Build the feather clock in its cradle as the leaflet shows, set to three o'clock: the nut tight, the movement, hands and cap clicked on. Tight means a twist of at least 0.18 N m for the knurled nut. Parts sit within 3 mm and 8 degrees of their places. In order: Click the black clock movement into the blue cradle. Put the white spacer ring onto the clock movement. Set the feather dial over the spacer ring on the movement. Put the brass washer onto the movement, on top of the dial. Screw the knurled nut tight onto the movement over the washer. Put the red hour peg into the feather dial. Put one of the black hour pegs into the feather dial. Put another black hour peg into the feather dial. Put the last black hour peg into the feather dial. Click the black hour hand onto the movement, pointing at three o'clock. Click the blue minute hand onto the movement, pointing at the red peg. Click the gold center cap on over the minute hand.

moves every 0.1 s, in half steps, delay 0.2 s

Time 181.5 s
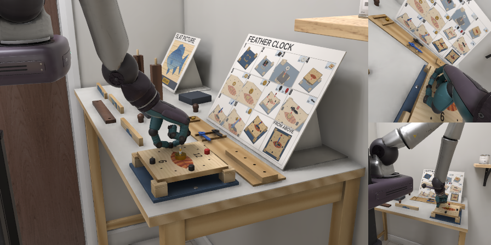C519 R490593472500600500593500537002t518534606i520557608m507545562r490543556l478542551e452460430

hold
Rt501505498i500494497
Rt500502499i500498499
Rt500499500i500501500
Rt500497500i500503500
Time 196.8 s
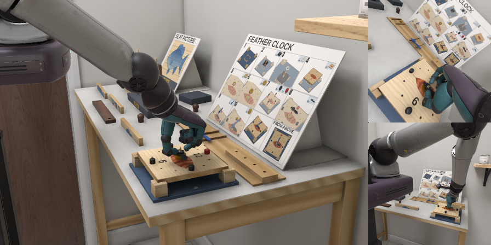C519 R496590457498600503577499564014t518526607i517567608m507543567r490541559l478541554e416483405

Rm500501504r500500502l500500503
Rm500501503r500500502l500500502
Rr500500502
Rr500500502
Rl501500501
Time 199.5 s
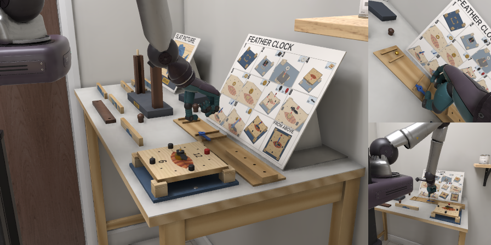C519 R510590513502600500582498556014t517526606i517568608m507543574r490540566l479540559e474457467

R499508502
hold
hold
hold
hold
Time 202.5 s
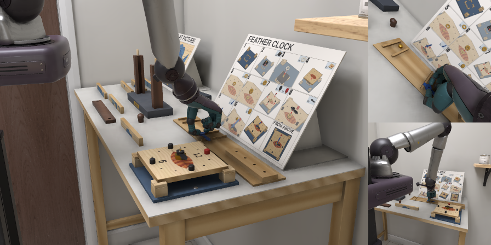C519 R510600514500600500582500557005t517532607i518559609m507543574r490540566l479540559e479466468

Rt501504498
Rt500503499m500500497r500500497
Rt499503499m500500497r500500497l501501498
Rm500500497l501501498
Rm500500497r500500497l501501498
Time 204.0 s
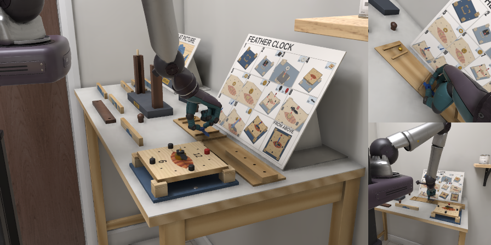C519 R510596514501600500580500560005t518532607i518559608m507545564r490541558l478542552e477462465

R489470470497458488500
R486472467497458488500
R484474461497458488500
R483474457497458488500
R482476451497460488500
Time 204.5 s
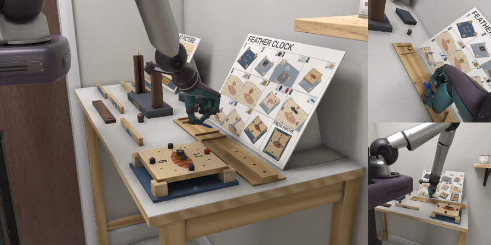C519 R508589508508600499557496582005t518532607i518559608m507545564r490541558l478542552e467463445

R482478447495460489500
R481480443495460491500
R482482439493458492500
R479482437494458493500
R479484435493458496500
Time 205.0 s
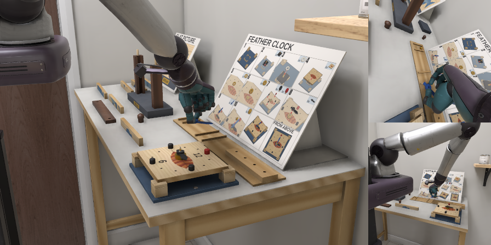C519 R505585496516599499530496595005t518532607i518559608m507545564r490541558l478542552e446482416

R476486434493458498500
R476490434492456502500
R478492431493456504500
R480494431493458506500
R480496431494458508500
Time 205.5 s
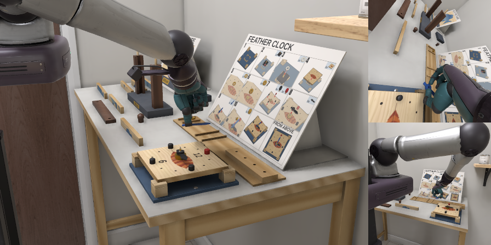C519 R501582482518598499498501600005t518532607i518559608m507545564r490541558l478542552e431495406

R482496430493458510500
R485498434494458514500
R488500437494460516500e523508506
R489504443497462518500e528510509
R492506450496464516500e537510512
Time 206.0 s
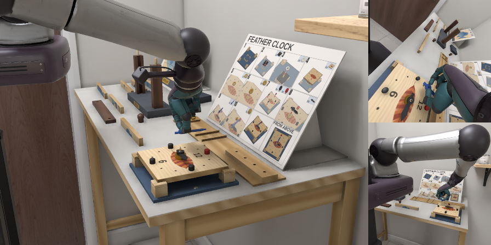C519 R497582467511599500468504595005t518532607i518559608m507545564r490541558l478542552e430498406

R495508462498468515500
R497508476499474511500
R498512486498480509500
R498510494
R499506498499492502500
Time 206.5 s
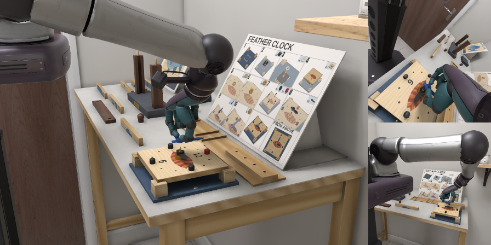C519 R496584459501600501447500585005t518532607i518559608m507545564r490541558l478542552e437500408

R498502501
hold
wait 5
R497498503
hold
hold
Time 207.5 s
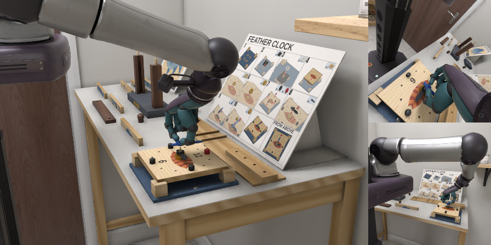C519 R496585458500600500444500583005t518532607i518559608m507545564r490541558l478542552e438500409

hold
R499504502498492501500
R501508502497484503500
hold
R501504502498492501500
R498502501
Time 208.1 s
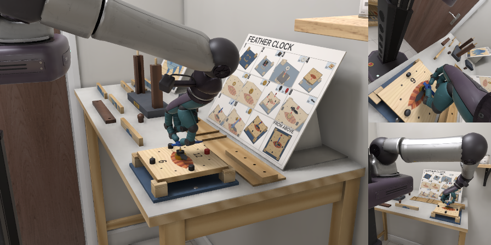C519 R496585459499600499440500580005t518532607i518559608m507545564r490541558l478542552e441501410

R496504501
R496506501
hold
R499502502
hold
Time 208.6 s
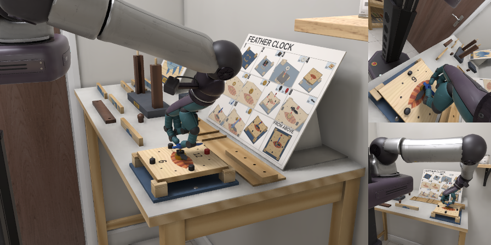C519 R496587459499600499438500579005t518532607i518559608m507545564r490541558l478542552e441501410

R499500502
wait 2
R498500501
R498502501
R496504501
R496506501
hold
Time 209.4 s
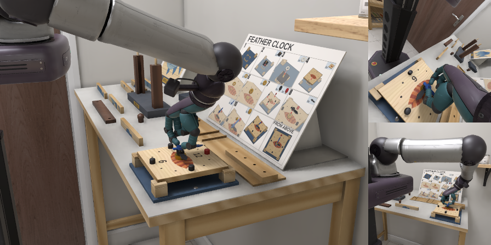C519 R496588459499600499438500579005t518532607i518559608m507545564r490541558l478542552e442501410

hold
R499500502
hold
hold
hold
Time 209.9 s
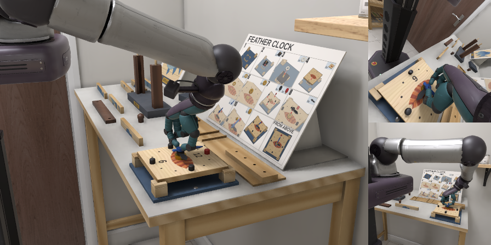C519 R496588459499600499438500579005t518532607i518559608m507545564r490541558l478542552e442502410

R498500501t499504497i501494497m500500501r500501500
Rt499508496i501491496
R498506501t500510494i502488494m499500500r500501499
R498510501m500500499l500500499
R498514501t500511494
R498516501m500500499r499501499
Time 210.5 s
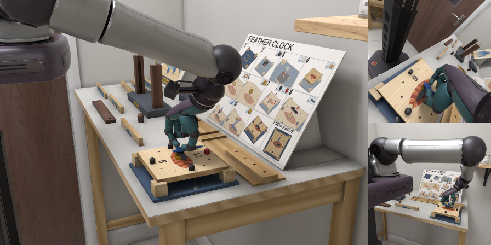C519 R496589459499600499438500579004t518533606i518560608m506545564r490542557l478542552e442502410

R498516501
R499516502
hold
R499514502
R498510501
R498504501
R498500501
R499496502
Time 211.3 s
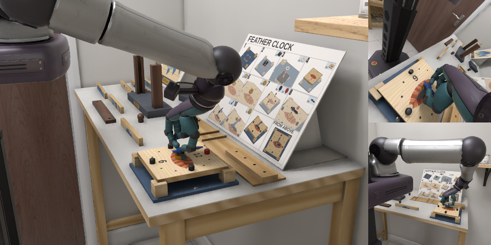C519 R496589459499600499438500579004t518533606i518560608m506545563r490543556l478542551e442502410

R499494502
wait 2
R498498501
Rt501509495i502491495
R498500501t500503499i500497499
Rt500499500i500501500
Rt500496500i500503500
Rt500494500i499506500
Ri499509500m500499505r500498504l500499501
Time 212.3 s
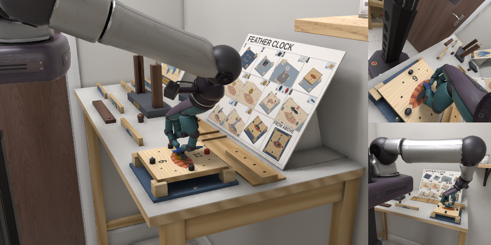C519 R496589459499600499438500579005t518532607i518560609m506545563r490543556l478542551e442502410

Ri499506499m500499507r500500504l501497503
Rm500499507r500498506l501498505
Rm500500506r500500504l501499503
Rt499500500l500500502
Rr500500502l500500502
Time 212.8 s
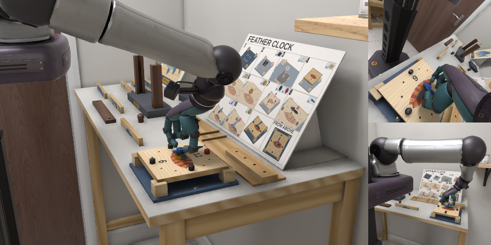C519 R496589459499600499438500579014t518526607i517568608m506543571r490541562l479539555e442502410

Rm500500501
Ri500499500l501500502
Rr500499501l501500502
hold
R499492502r500499501
R499482502
R499468502r500500501
R498460501
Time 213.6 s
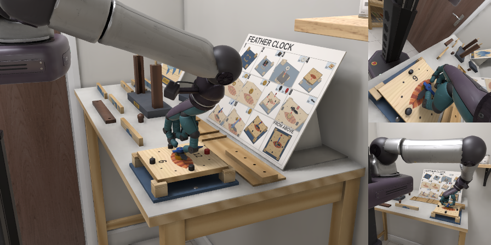C519 R496588459499600499438500579014t517526607i517567608m506543574r490540565l479539559e442501410

R496454509501492496500t500502499i500498499e493480498
R497452524502482487500t501505498i501495498m500500498r500500498l500500499e489476497
R498456549502472479500t500502499i500498499m500501500r501500500l500501500e494478500
R500466571502468472500t501505498i501495498m500500498r500500498l500500498
R500478592502466472500t500498501i500501502m500500502r500500501l500500501
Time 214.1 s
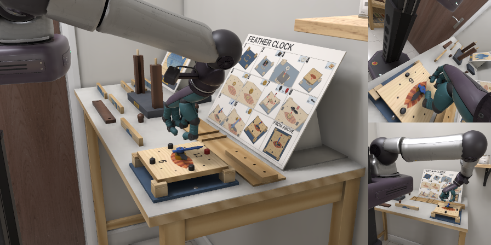C519 R496579462505600500432504573009t517530606i518564606m506543573r490540565l479539559e440496410

R503488610500466473500t500498501
R504496620499466475500
R506502627498468478500e573500543
R506506627497470482500e582506553
R507508629494470487500
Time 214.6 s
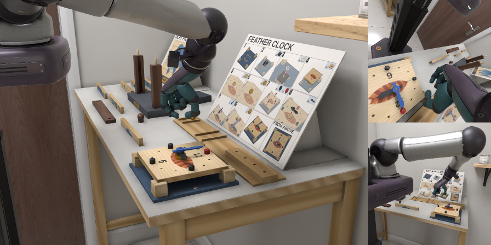C519 R498576482522597503419517556010t517529606i518565608m506543574r490540566l478539560e449494415

R506512627493470492500
R506514627493470496500
R508516627492470500500
R508518627493470504500e595522616
R508520627492470509500e590532630
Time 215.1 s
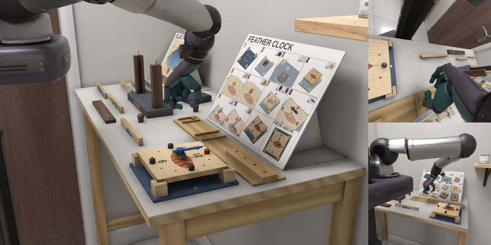C519 R500579509529596504410526536011t517528606i518565608m506543574r490540566l478539560e470495432

R510524626491470513500e580536637
R509528624491468517500e573542649
R512534617490468522500e561548657
R510536605490468524500
R508540585492470523500
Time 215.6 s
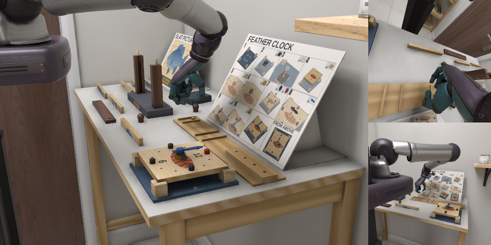C519 R503584536519598503402518512011t517528606i518565608m506543574r490540566l478539560e487502462

R506536563494474521500
R504534541497478518500
R500528523497484511500
R501520510500490506500
R499512502499494502500
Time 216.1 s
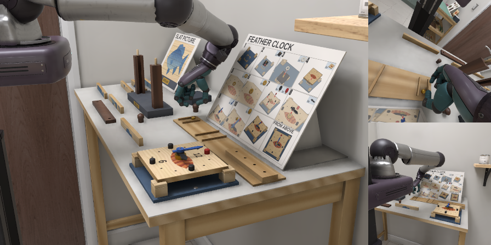C519 R504592552502600500400502492011t517528606i518565608m506543574r490540566l478539560e491512486

R500506500
R499502498500498500500
R499500498
hold
hold
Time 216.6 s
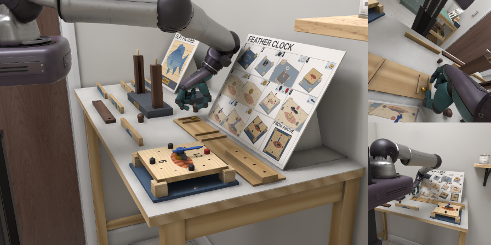C519 R504595553500600500401500488011t517528606i518565608m506543574r490540566l478539560e491513488

hold
hold
hold
R499498496
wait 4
R498518499
R496536499
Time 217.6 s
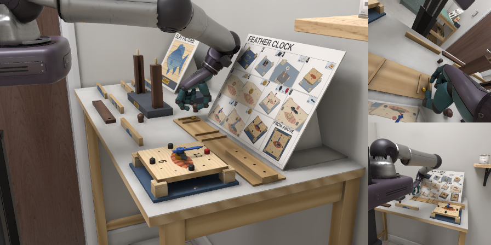C519 R504595553500600500401500488011t517528606i518565608m506543574r490540566l478539560e491513488

R496542499
R498532499
R498520499
R498514499
R498510499
